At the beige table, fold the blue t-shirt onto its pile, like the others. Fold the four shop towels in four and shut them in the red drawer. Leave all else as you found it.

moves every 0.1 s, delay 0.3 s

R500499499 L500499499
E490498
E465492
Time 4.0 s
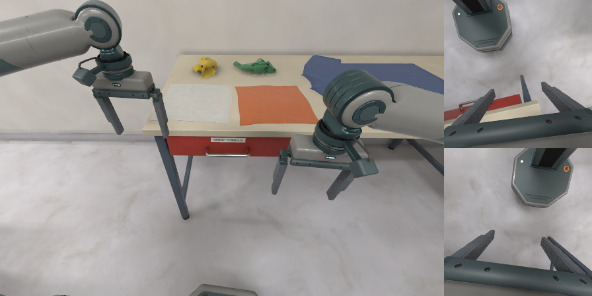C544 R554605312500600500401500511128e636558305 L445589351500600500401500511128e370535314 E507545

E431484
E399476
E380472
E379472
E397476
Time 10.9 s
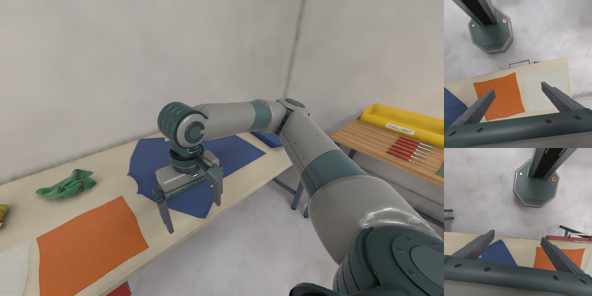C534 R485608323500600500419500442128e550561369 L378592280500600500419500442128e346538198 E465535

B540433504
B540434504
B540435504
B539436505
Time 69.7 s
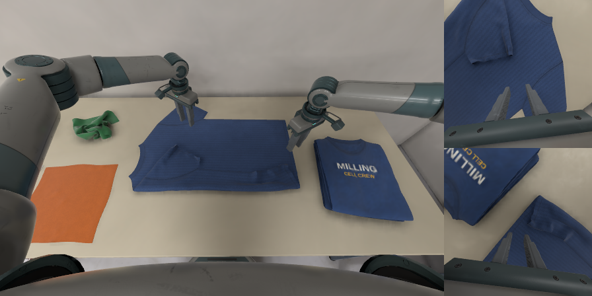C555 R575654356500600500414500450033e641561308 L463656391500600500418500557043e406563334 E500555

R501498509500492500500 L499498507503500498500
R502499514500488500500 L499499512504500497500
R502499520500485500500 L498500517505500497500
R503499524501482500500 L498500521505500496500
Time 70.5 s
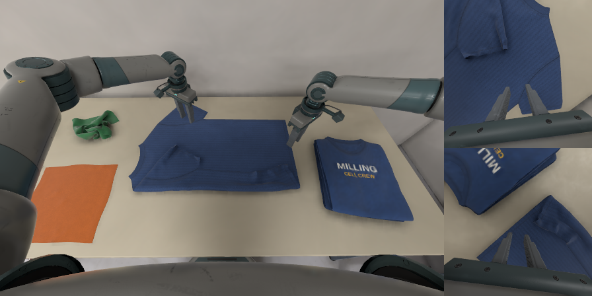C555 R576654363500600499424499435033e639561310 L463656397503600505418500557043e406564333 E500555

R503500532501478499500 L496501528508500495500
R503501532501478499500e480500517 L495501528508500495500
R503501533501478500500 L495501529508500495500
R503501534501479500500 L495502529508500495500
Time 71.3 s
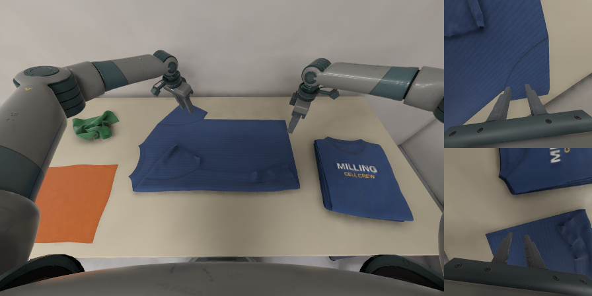C555 R578655383500600499461499408033e629561318 L461657415513597519418500557040e406569333 E500555

R502520542501476500500 L492515535509500494500
R502524535501480499500 L493518533508500495500
R501527523501487499500 L496521527506499497500
R500529512 L499522521504499498500
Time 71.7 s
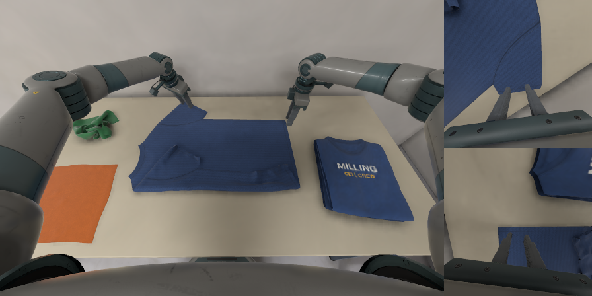C555 R579658396499600499486499401033e621564324 L459660425520594528418500557040e408572333 E500555

R500526505e481517505 L501521514
R500522501e485514504 L503518508
R500514499 L503512503
R500507499
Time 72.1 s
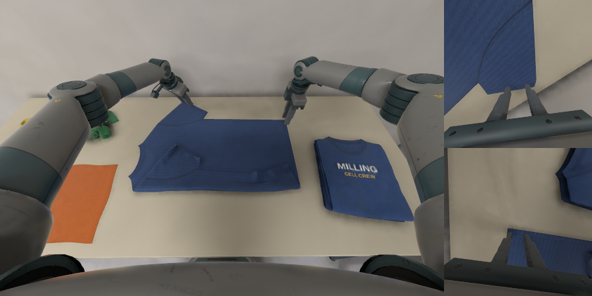C555 R580666403500600499500499400033e611570328 L458666434523592533418501557040e416579333 E500555

hold
hold
hold
hold
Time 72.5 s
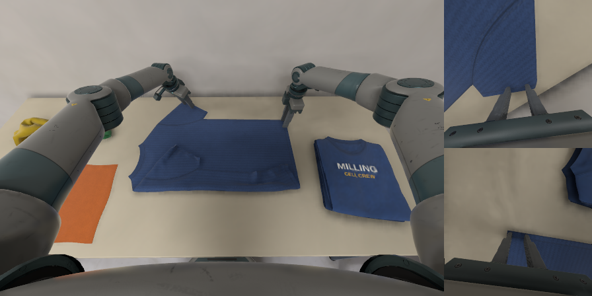C555 R579671404500600500500500400033e609573329 L459670436523591533418500557040e423582334 E500555

hold
L500498497
L500497496
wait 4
R500500499 L500499497
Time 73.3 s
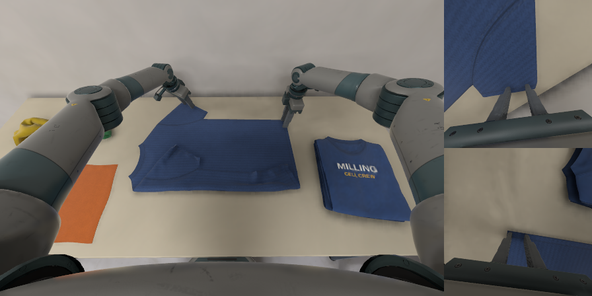C555 R580671404500600500500500400033e608573329 L459671436523591533418500557040e423582334 E500555

R499503500 L500502498
R499505500 L500504498
R499506500 L501505498
R500505499500500500495 L501504498500500500490
R499504498 L502503498500500500490
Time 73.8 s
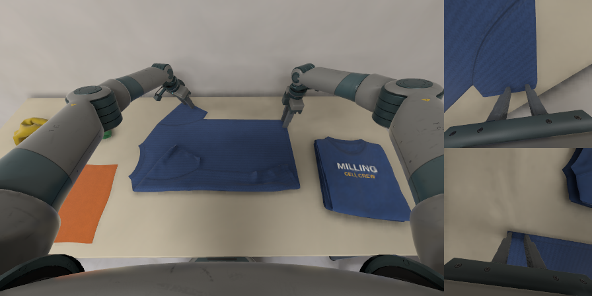C555 R580672404500600500500500400033e608573329 L459671436523591533418500557040e423583334 E500555

R500504496500499500495 L503503497500500500496
R500503496 L504502496
R500503495500500500494 L503502495500500500493
R500502495 L503502495
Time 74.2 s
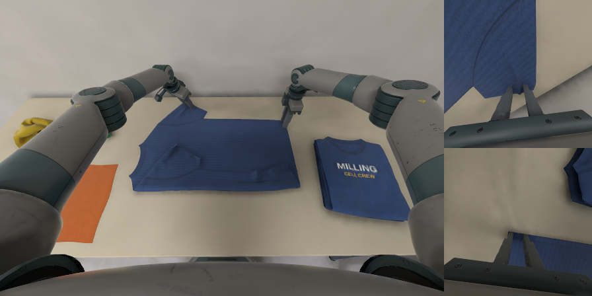C554 R580673405500600500500500400023e607575330 L459672437523591534418500557026e425584335 E500555

R500502495500500500495 L503502495500500500495
R500502494 L504502495
R500502494500500500496 L504503495500500500495
R500502494 L504502494
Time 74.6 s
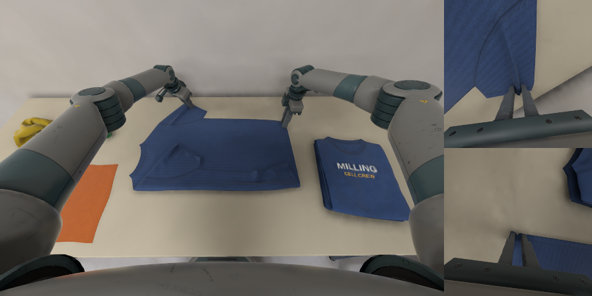C554 R580673404500600500500500400013e608574329 L460672436523591534418500557015e425584334 E500555

R500503494500500500497 L504502494500501500497
R500502494 L504503494
L503503495
R500503494 L504503495499500500500
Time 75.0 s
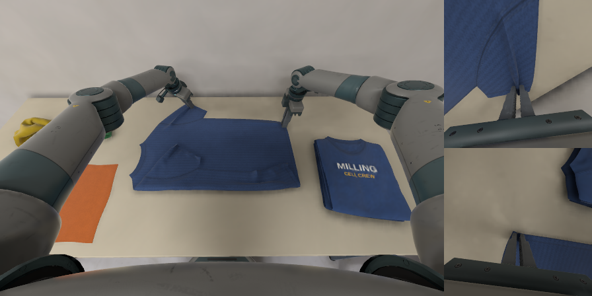C554 R579673402500600500501500400002e609574329 L461672436523591534418500557006e424584334 E500555

L503502495
R500502496
L502503496
L501503497
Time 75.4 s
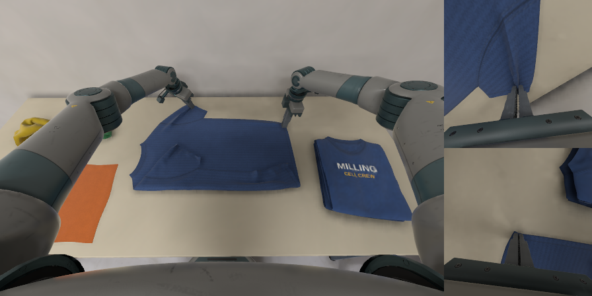C554 R579673402500600500501500400002e611574328 L462672435523591534418500557005e423584334 E500555

R500503497
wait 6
R501501497 L500499495500500500500
R501500497500500500500 L499494492501500500500
R501498496502500500500 L497486487502500500500
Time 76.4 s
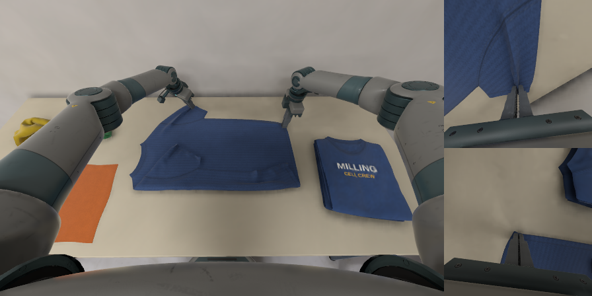C554 R579673401500600501501501400001e611574328 L463672435523591534418500557005e423583334 E500555

R501495495503500500500 L494477482504500500495
R502491494505500500500 L493468475506500500500
R502488492506500500500 L492463470507500500500
R502486492508500500500 L493462465507500500500
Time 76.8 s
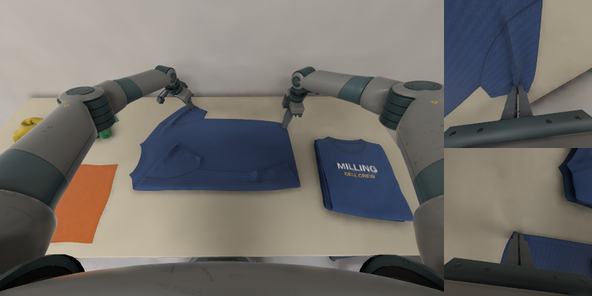C555 R579673400500600501501501400001e612574327 L462670432523591535418499557005e419582333 E500555

R501486491508500501500 L493464463507501499500e450475483
R501486490509500500500 L494466461508501499500e454478482
R501488491508500501500 L495472466507501499500e462485482
L497481476
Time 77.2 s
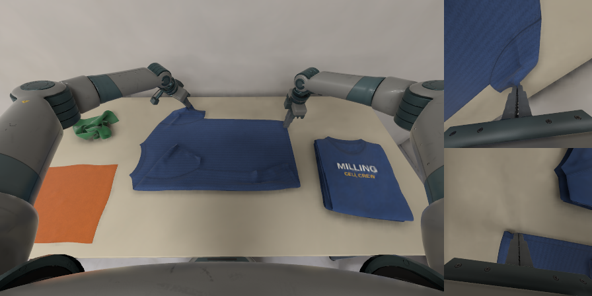C555 R580670398500600508501508400000e618571324 L460660424522588542417494556003e401576329 E500555

L498490487502500500500
R499499498501500500500
hold
hold
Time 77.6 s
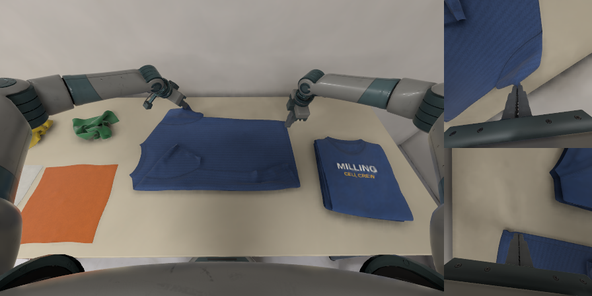C555 R581667397500599516501516401000e625569320 L459652415523585547418491556003e388570323 E500555

hold
R499498499499502500500
R499498500499504500508
R498498502497507501500
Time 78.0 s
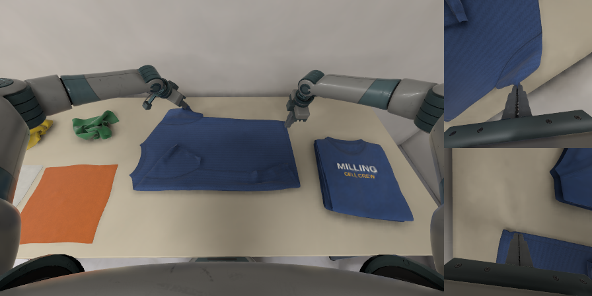C555 R580667396500599516501516401000e626569319 L458652414523585547418491556003e387570322 E500555

R498498503496510501514
R497498503495513501500
R496498504494516501507
R496498504494518501500
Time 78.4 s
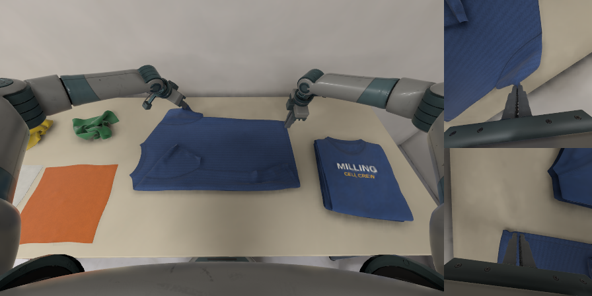C555 R580667397500599514496514401014e625569320 L458652414523585548418491556003e387570323 E500555

R495498505494519501508
R496498504494519501500
R495498504495519501507
R496498504496519501500
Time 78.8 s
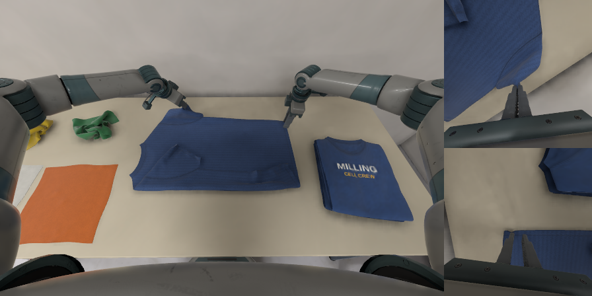C555 R579666398501600508480508402029e620570323 L458652414523585548418491556003e387570323 E500555

R495498504497519501507
R496498504498519501500
R495499504498519501500e484501508
R495499504499520500500
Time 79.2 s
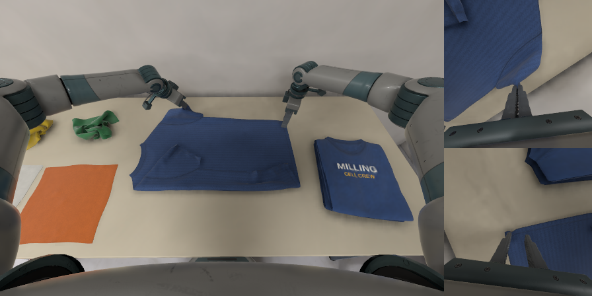C555 R578666400501600502460502408043e615571326 L458652414523585547418491556003e387570322 E500555

R494499504499522500504
R495500504500523500500
R494501503500524500500
R495503503500522500500
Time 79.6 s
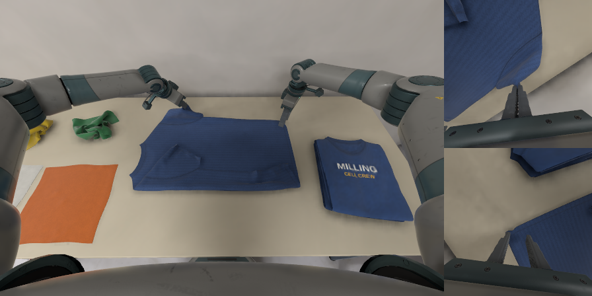C555 R577666401500600500445500417043e612571328 L458652414523585548418491556003e387570322 E500555

R495504502500519500500
R497506501500513500500
R498509500501508500503
R499511499
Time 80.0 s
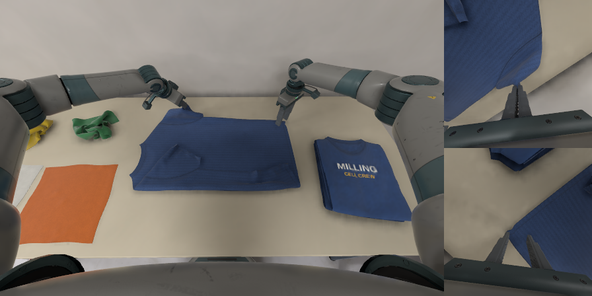C555 R575667403500600500424500435047e609572329 L458652414523585548418491556003e387570322 E500555

R499511499
R500508499
R500504499500500500500
hold
